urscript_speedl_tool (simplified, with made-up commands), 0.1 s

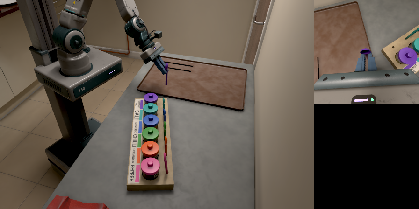R 29 555 918, 56 76 -32, -48 -1 -88, 6. Base. Camera 679, 0 63 77, 100 1 0

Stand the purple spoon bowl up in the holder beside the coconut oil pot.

speedl(in_tool([0.062, 0.224, -0.012, 0.75, 0.04, -0.92]), a=5)
rq_move(254)
set_base([0.000, 0.000, 0.00])
